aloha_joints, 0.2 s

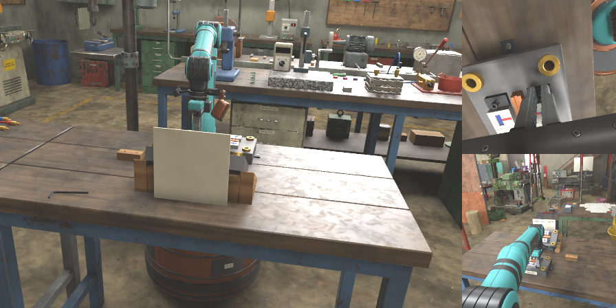R joints -20 -23 124 0 79 -82, 400 123 59, 0 0 -100, -98 -20 0, 8. Base. Camera 1677 691 524, -88 -30 -36, -34 94 5
[-0.346, -0.395, 2.163, 0.004, 1.370, -1.424, 0.08, 0.000, 0.000, 0.000]

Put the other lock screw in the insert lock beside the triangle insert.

[-0.351, -0.397, 2.166, -0.003, 1.366, -1.419, 0.17, 0.000, 0.000, 0.000]
